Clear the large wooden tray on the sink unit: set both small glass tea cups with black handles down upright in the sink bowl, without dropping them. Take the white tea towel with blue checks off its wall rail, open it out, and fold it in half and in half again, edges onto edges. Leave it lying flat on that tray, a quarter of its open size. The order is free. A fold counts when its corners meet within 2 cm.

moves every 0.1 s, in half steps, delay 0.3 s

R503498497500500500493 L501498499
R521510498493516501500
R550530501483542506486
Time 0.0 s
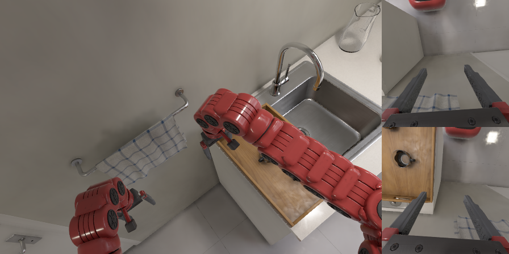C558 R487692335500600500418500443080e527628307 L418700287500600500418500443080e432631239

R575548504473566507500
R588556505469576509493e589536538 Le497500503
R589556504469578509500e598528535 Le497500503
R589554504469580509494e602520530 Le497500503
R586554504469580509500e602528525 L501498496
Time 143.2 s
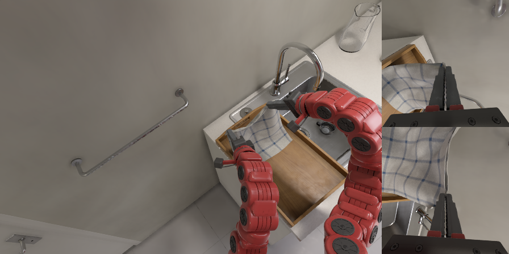C558 R534682371447566553447426541002e588671304 L497690352475552582486415550003e503687260

R501438496e496444504 L499438496e500442503
R500444497e496448501 L500444497e500446503
R500444497e496448501 L500444497e500446503
R499448496e496452501 L500448497e500450503
R499450496e496454501 L500450497e500452503
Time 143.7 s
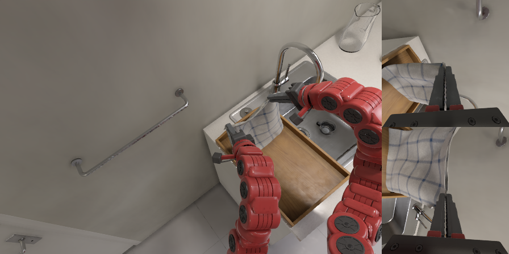C558 R534672371447566553447425541002e588661304 L497680352475552582486414550003e503677260

R499452496e496456501 L500452497e501454501
R499452496e497458503 L499452496e500456503
R499448496e497452503 L499448496e500450503
R500444497e499450501 L499444496e499446501
R501442496e497446500 L500442497e499444501
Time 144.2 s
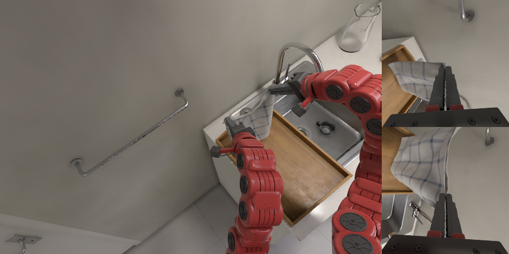C558 R534661371447566553447426541002e588650304 L497668352475552582486415550003e503667260

R501448496e497452500 L500448497e499450501
R499460496e499462499 L500460497e500460500
R499476496e499476499 L499476496e499474499
hold
hold
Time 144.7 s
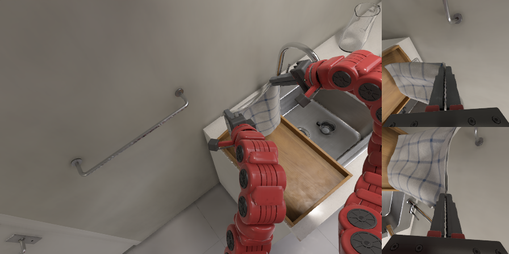C558 R534650371447566553447426541002e588639304 L497657352475552582486414550003e503655260

hold
L500496497
hold
hold
hold
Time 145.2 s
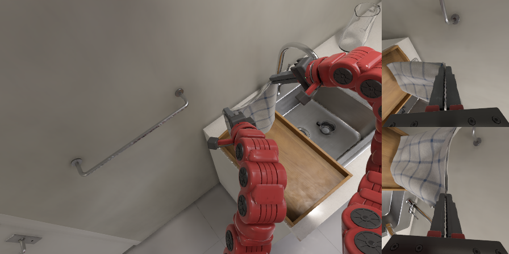C558 R534648371447567553447426541002e588636303 L497656352475552582486415550003e503652259

hold
hold
hold
hold
hold
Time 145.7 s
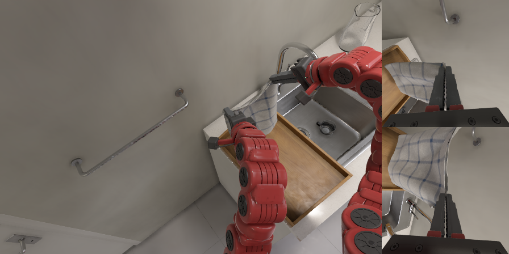C558 R534648371447566553447426541002e589636304 L497656352475552582486415550003e503652259

R522498474496504507500 L524490467508500500500
R546502450492506514500 L549484439516498501500
R565506432490506518500 L569480419523498500500
R569508427487506518500 L574480416523498497500
R565514432487506516500 L572490422521500493500
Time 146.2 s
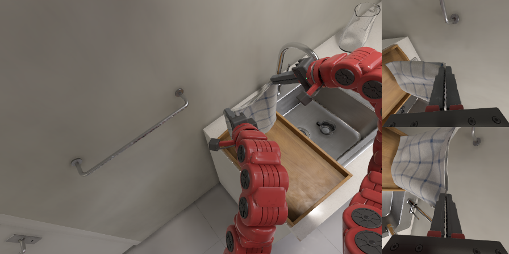C558 R534648370447566553448425541002e590636303 L498655351475551582486414549003e503653259

R556520440485508513500 L563498430515500490500
R548526449486508509500 L553512440511502489500
R539528454486506506500 L545520449506502489500
R536534457486506503500 L539528454503502489500
R534536460486506500500 L535534456500502489500
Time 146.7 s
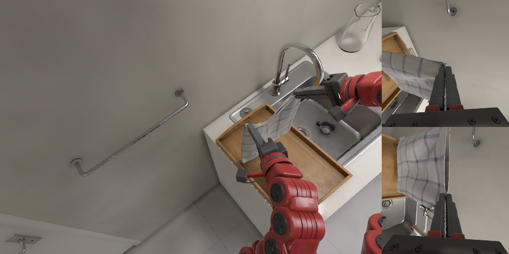C558 R548651357442564551460423550002e608639291 L513653334476538589483408535003e508663247

R532538462484506499500 L532538459497502489500
R531540463486506497500 L532540459496504490500
R531540463486506497500 L532540462494504489500
R529536464487506496500 L531538463494504489500
R521524473490504496500 L521524473
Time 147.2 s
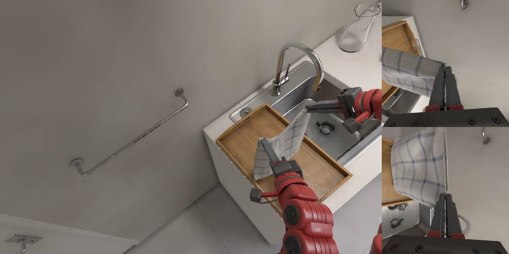C558 R556659349443568547464428560002e615642283 L522659325481538590476409533003e511670240

L510512484
hold
hold
hold
hold
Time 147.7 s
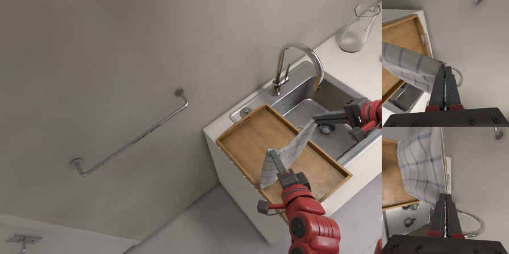C558 R562666343446572543465434567002e618644278 L527666319485542590471412536003e513674235

hold
hold
hold
hold
hold
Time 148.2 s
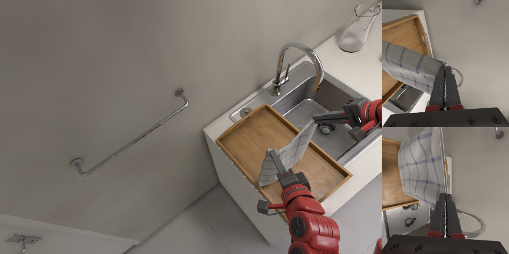C558 R562666343447573543465435567002e618644278 L527667319485542590471412537003e513674235

hold
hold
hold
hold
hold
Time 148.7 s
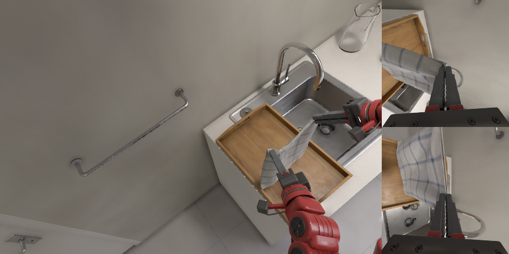C558 R562666343447573543465435567002e618644278 L527667319485542590471412537003e513674235

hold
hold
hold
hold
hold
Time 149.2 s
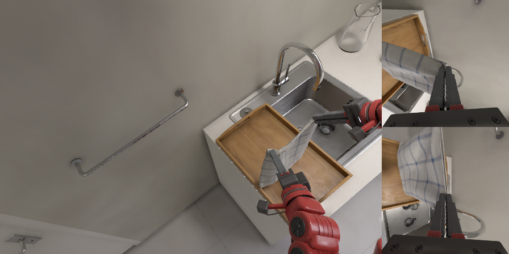C558 R562666343447573543465435567002e618644278 L527667319485542590471412537003e513674235

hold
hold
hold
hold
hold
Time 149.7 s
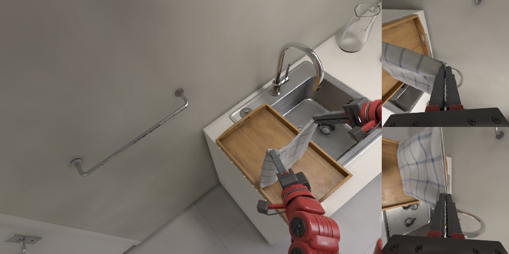C558 R562666343447573543465435567002e618644278 L527667319485542590471412537003e513674235

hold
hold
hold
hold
R499498496 L499500496
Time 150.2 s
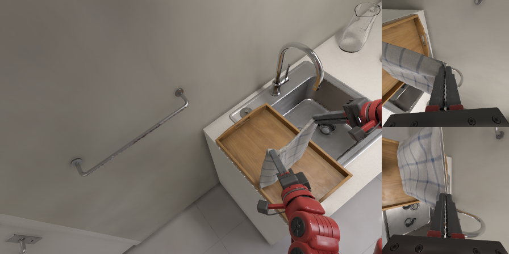C558 R562666343447573543465435567002e618644278 L527667319485542590471412537003e513674235

R497506497499500499500 L499508499499500499500
R496516501496500499500 L497518500497502497500
R492522506496502499500 L494524503496502496500
R489524511496502499500 L490528507496500496500
R486522517496502499500 L487524513496498496500
R483518520 L486520517494498494500
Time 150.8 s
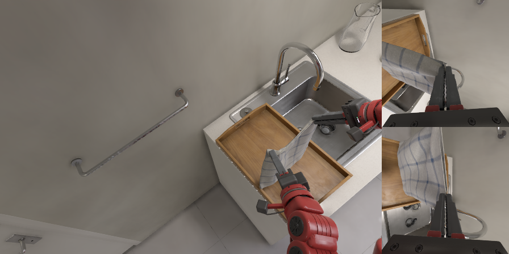C558 R561668343447574542465436568002e618645279 L527669319486543589470412538003e513675234

R482514524 L483516520494498494500
R479512527499502499500 L482512524496498496500
R476510530 L478512526494496497500
R475510531 L478512528494496497500
R473510533 L478512528493496499500
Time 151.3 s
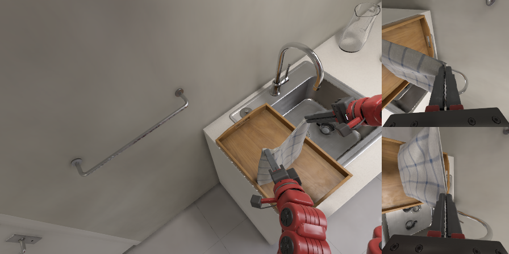C558 R558673348447575540465438570002e613647283 L524674323487547587467415541003e512676236

R475510531 L478510528496496499500
R475510531499500499500 L476510527496496499500
R475510531 L476512527496496499500
R473510533500500497500 L475512528494496500500
R475512534 L476512530497496500500
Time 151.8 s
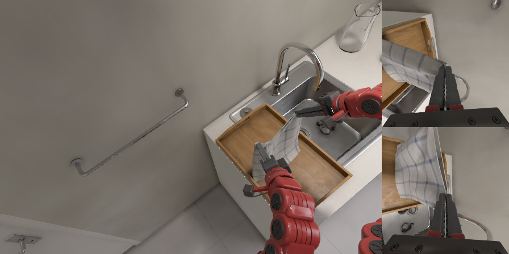C558 R553676356448575540465438571002e606649289 L519677330485551585465417544003e511675240

R475512534500500497500 L476510530497496500500
R473512533 L476514530499496501500
R472512534 L475514531499496501500
R473514536 L475514531
R472514537501500501500 L475516531499498501500
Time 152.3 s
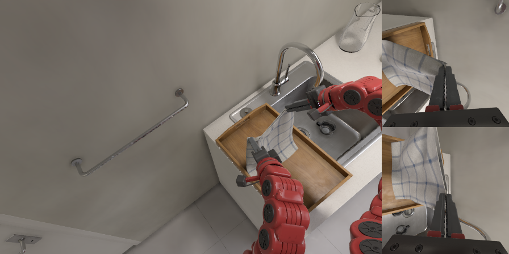C558 R548679363448576539464439571002e598651296 L515680337482554582463419545003e509674245

R472516537 L473518533500498503500
R471520538503500503500 L475518534
R472524540504500501500 L473520536501498501500
R469526540506502503500 L473522536501498501500
R471528541506502503500 L472526537503498503500
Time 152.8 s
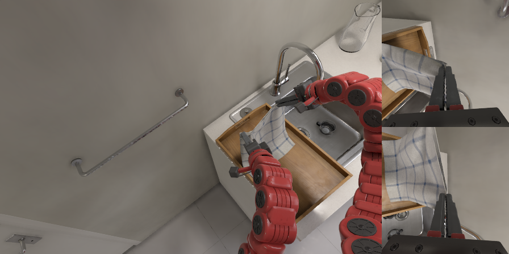C558 R541682372448576538464439571002e589652302 L509685344480555581464419545003e508673249

R469530543509502503500 L472532537
R469534543511502503500 L472536537503500503500
R469540543511504503500 L472540537
R469544543514504503500 L473542538
R472548540514504503500 L472546537501500501500
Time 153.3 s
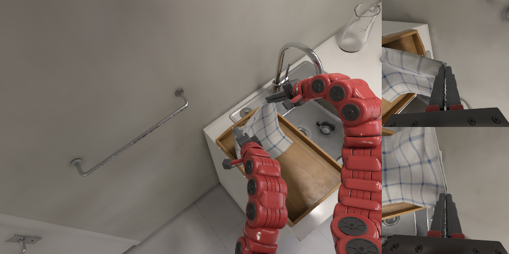C558 R534689382446573541465436568002e580655307 L503691354477553581465418544003e507673253

R473550538514504503500 L475550537
R478554534514504500500 L475556534500502500500
R480554531516504498500 L475560531
R482558527516506498500 L478558531500504497500
R486556523513506499500 L479558527
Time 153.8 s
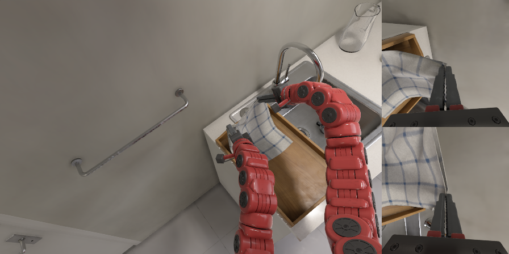C558 R528700392445568548468429563002e572662309 L497702363477553582466417544003e506674257

R489538514510504499500 L486540517
L494518506499502499500
hold
hold
hold
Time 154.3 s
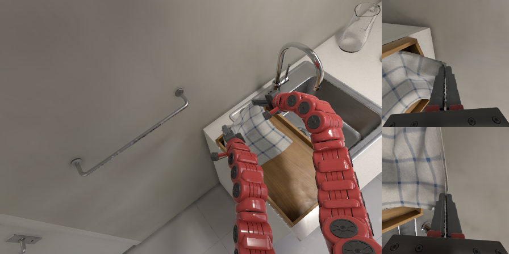C558 R524712397447565555468425558002e566669309 L492714370479553582466417545003e507671263

hold
hold
R501498499 L499498499
R501498499
hold
hold
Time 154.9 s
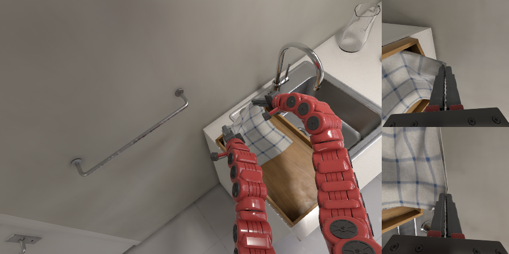C558 R524713397447564556468424557002e566670309 L493714370479554582466418545003e506671264

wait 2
R518498473503490497500 L511502480496500507500
R539502446504478493500 L525508463489500514500
R553510426506472491500 L538514447485498518500
R557514422504470490500 L541518445483496517500
R553528426501474490500 L541524445483496514500
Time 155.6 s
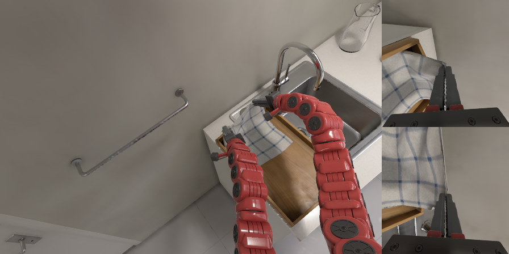C558 R525713397447564555467424557002e567670309 L493715370479554581466418546003e507671263

R548536432500478492500 L539532446483496511500
R543544436497482494500 L535542445483496509500
R542548440496486493500 L535548445484498507500
R536552446497488494500 L532546450487498504500
R532552450497492494500 L531546455490498501500
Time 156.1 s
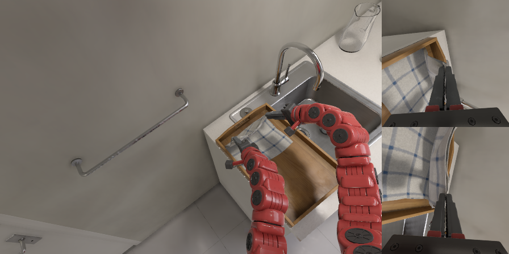C558 R538719380442568546451426547002e581677300 L503721358471561574475421556003e514676258

R527552456497494497500 L528548460490500499500
R527552459497496497500 L525550463491500497500
R525554460499496496500 L524550464493502496500
R525552463 L522546466
R517534474 L515532473497500497500
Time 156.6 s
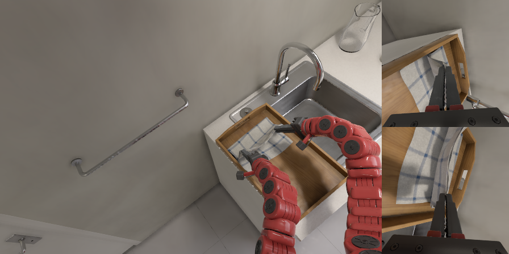C558 R545729371442570541446429545002e587683293 L509731348468566568476425562003e519681253

R508514486
L503502494499500499500
hold
hold
hold
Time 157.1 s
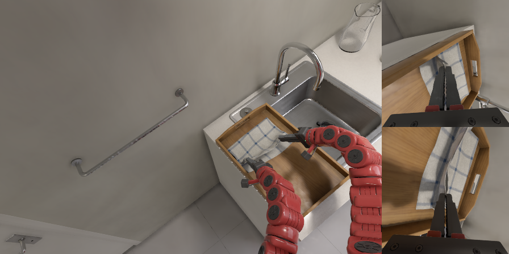C558 R549739365442572539444430545002e590688288 L513740343470569566475428565003e521685249

hold
R492474509503500503500 L489474511503500503500
R482450519507500504500 L479452527507498504500
R475432528510498507500 L469436540509498506500
R472430531510498507500 L465436544510498504500
R471434536511500508500 L462440547513500504500
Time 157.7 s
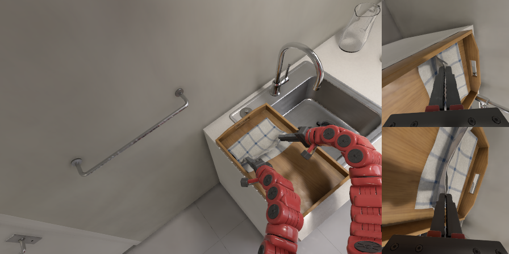C558 R549737366442571540444430544002e590688288 L512738344470569566476427564003e521685250

R469438537511502508500 L461444551514502503500
R468446538511504508500 L459454553514504500500
R466452540511506508500 L461464554516506498500
R466462537510506507500 L461478551514508497500
R469470531510506507500 L466488548514510494500
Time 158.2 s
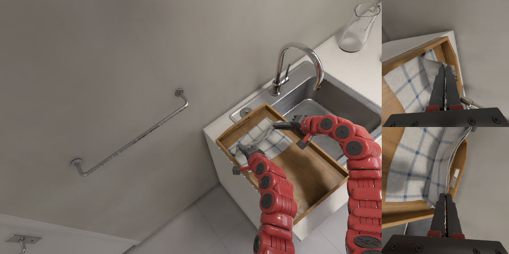C558 R542724374438564545448424538002e588684292 L505725355468562571478422558003e519678256

R476480521507504504500 L472500537510510493500
R485488513506504503500 L482510521506508494500
R496496501 L496512504499504496500e499474521
R506504489500500500500 L508514486493500499500e513480510
R515512479497498497500 L521518465484494502500
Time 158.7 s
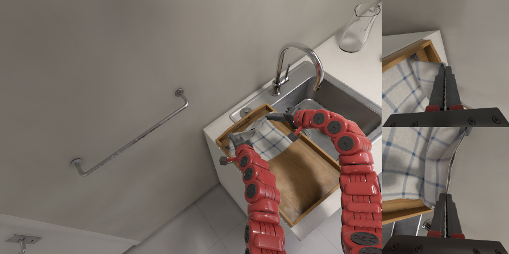C558 R536717381437559551453419536002e584682296 L497723366474556578478417552003e514673262

R524520470496496496500 L528522452480490506500
R527528464494496494500 L529524445479488507500
R527536462493496496500 L532526445480490506500
R525542460491498494500 L531528446482492504500
R527548462491498494500 L528530449484492502500
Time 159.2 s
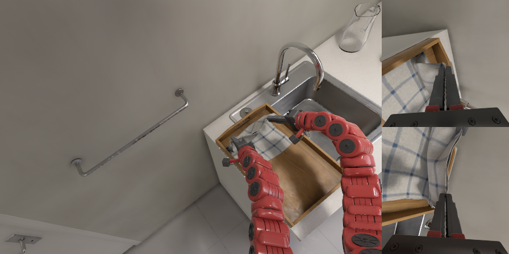C558 R538720378437560550452420536002e584683294 L500727362472562573477422558003e516670264

R527550462491498494500 L527530456487494501500
R525548463491498494500 L525528460490496501500
R522546466491500494500 L525528463492498500500
R522544469493500493500 L524530462493496499500
R521544470494500494500 L522532460
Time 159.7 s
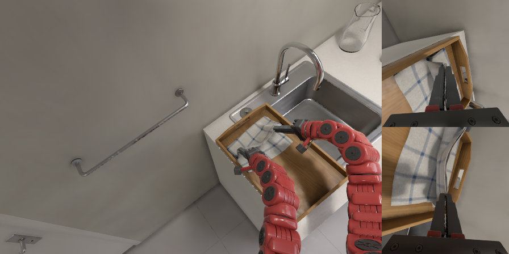C558 R544730371439565545449424540002e588687290 L507734351466570563476429566003e523673260

R520540472497500494500 L521532465496498499500
R514528480 L514522474
hold
R501502496499500499500
hold
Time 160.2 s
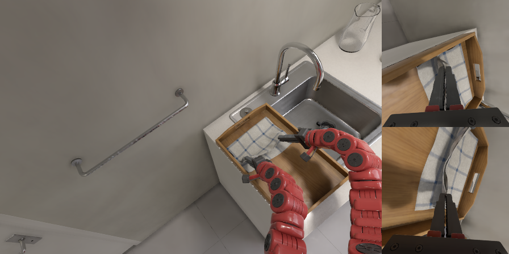C558 R549740365442569542446428543002e590690286 L512742344465572560474432568003e526678256

L500496497
hold
hold
R499496496
R499496496 L501496496
hold
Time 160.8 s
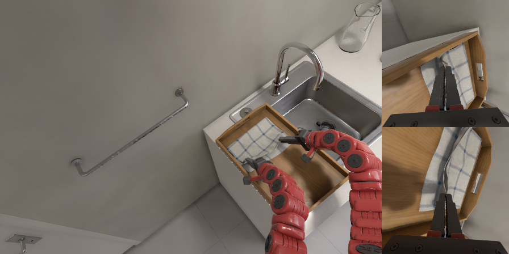C558 R550742364442570542445429544002e590691285 L513742343466573559474432569003e526679255

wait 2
R504502493 L504502490501500499500
R507510490501502499500 L508508483503500497500
R511516489 L513512479
R511516489503502497500 L514512477503500497500
R510516490 L513514479504500496500
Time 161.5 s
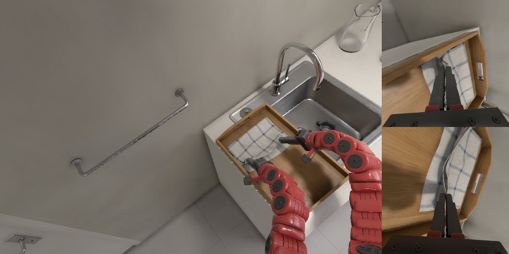C558 R550742364442570542445429544002e590691285 L514743343466573559474432568003e526679255

R507514490503500497500 L510516482506500497500
R504510493
hold
L500498497
hold
